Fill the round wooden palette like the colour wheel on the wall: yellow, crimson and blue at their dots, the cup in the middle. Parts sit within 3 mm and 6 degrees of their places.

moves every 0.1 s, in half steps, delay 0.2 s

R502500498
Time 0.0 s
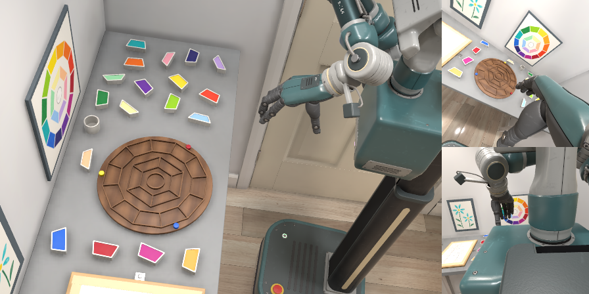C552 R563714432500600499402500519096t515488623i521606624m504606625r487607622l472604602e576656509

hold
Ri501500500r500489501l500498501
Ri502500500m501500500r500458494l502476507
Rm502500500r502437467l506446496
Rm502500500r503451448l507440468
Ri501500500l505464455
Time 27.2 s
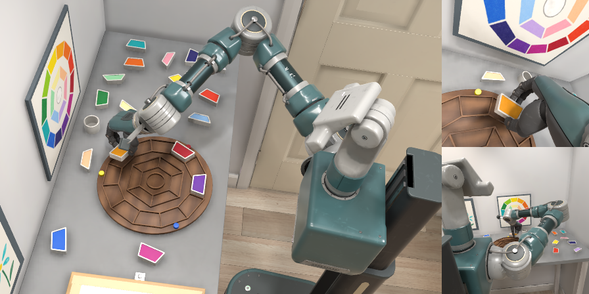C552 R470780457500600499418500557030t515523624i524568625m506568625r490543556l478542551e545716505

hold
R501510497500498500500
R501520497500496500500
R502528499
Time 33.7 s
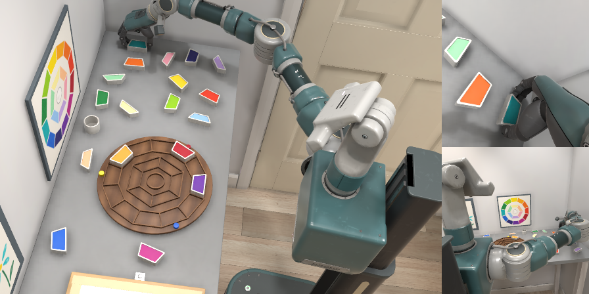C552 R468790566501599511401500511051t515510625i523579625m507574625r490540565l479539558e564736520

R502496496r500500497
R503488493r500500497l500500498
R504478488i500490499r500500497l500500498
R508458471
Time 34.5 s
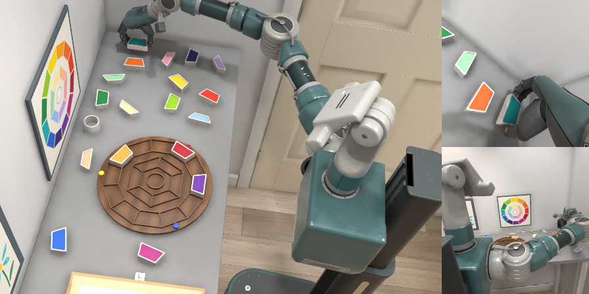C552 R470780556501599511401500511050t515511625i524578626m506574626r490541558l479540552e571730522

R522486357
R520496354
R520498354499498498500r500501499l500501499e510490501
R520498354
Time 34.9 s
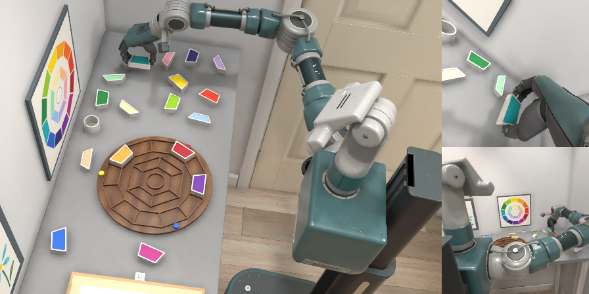C552 R474777528500599511401499511050t514511625i524578626m506574626r490541557l478541551e580729524

R520498354
R520500354
R519500357e464478488
R519500357502500499500
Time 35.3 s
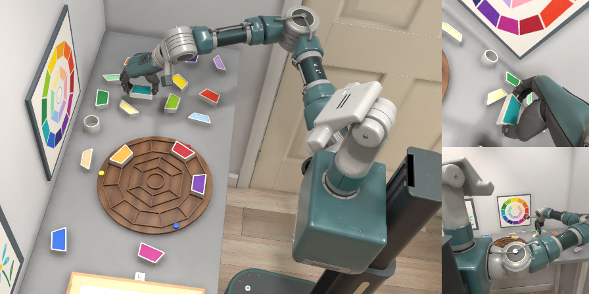C552 R477777498501599511400500510050t514511625i524578626m506574626r490542556l478542550e578726523

R519498357
R521498356
R519500357e419470459
R519500357e413464449
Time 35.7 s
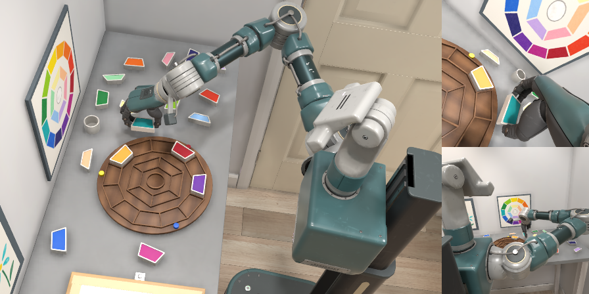C552 R481777469501599512400500510050t514511625i524578626m506574626r490542556l478542550e566721518

R519498357e408464438
R521498356e405470426
R520500358e406472413
R517504365e411478407
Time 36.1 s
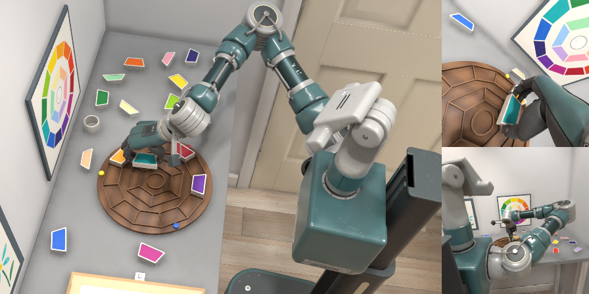C552 R485777440501599511400500509050t514511625i524578626m506574626r490542556l478542550e546713505

R516508378e423488410
R512510409e444496429
R510510441e466500455
R504506473e485500481
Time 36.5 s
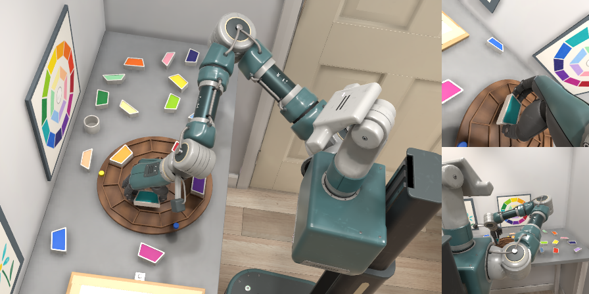C552 R488778417501599511400500509050t514511625i524578626m506574626r490542556l478542550e533710490

R503502491500498500500
hold
hold
hold
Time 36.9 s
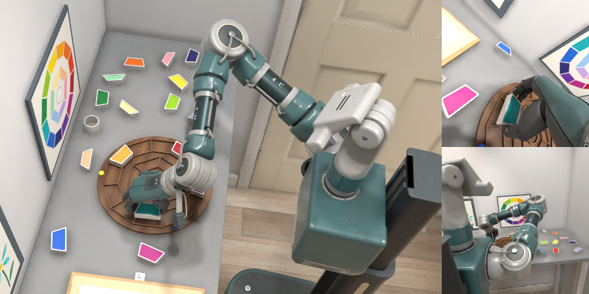C552 R488779412501599511400500509050t514511625i524578626m506574626r490542556l478542550e528710484

hold
R500500500
hold
hold
R501500497
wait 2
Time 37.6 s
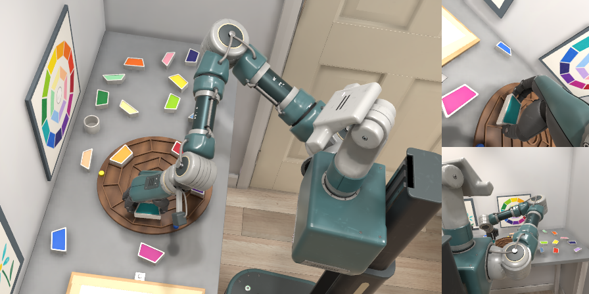C552 R488779412501599511400500509050t514511625i524578626m506574626r490542556l478542550e528710484

R502508496497506499500
R501518494496510498500
R501526494496508498500
R502528496
R503520498
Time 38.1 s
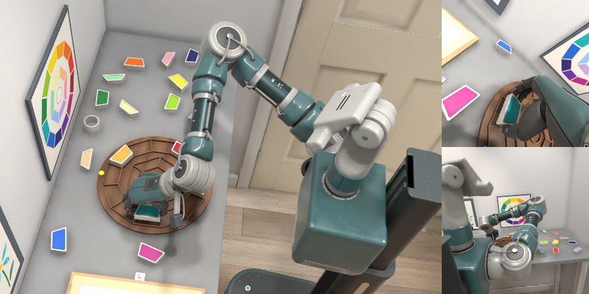C552 R488783411503600509401502513050t514511625i524578626m506574626r490542556l478542550e527712483

R502512499
R501506497
hold
hold
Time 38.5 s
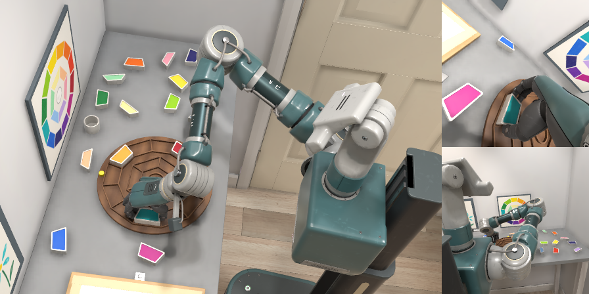C552 R488786411503600508401502513050t514511625i524578626m506574626r490542556l478542550e526714483

R502498499
Rt502514499i499493499m500493498r500501500
R502500499t501505500i500498500m500497500
Rt500499500i500501500m500501500r500499500
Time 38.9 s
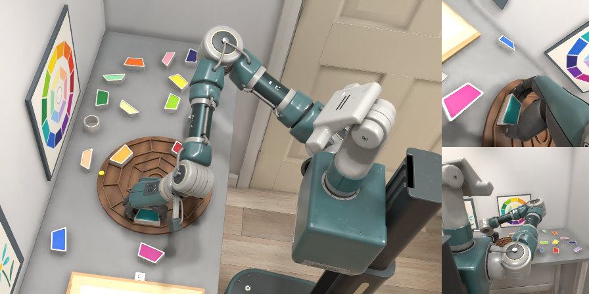C552 R488786411503600508401502513050t514510625i524578626m506574626r490542556l478542550e526714483

Ri500501500m500501500r500499500
Rt500499500i500502500m500502500
R501490497t500498500i500502500m500502500
R501480497t500495500i500506500m500507500r500500501l500499501
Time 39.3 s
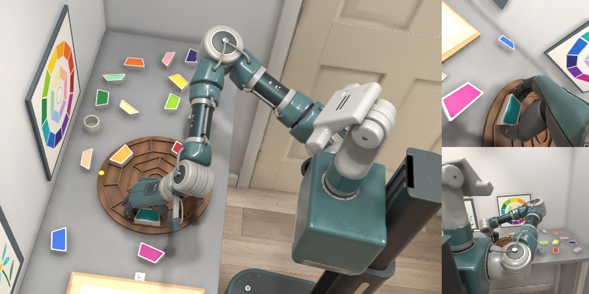C552 R488786411503600508401502513054t514508625i524579626m506576626r490542556l478542550e526714483

R501466497t501496500i500506500m500510500r500498503l500499503
R503458498t501499500m500508499r500499506l501497504
R503458498t501502500l501498505e512474504
R502466499t501503500r500500503l500499503
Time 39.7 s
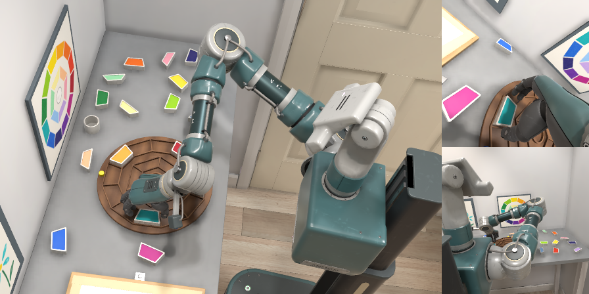C552 R488780411503600508401502514066t514505625i524586626m506585626r490540560l478540553e528712484

R501474497r500500502l500500502
R501480497r500500502l500500502
R501486497r500500502
R501490497r500500502l501500502
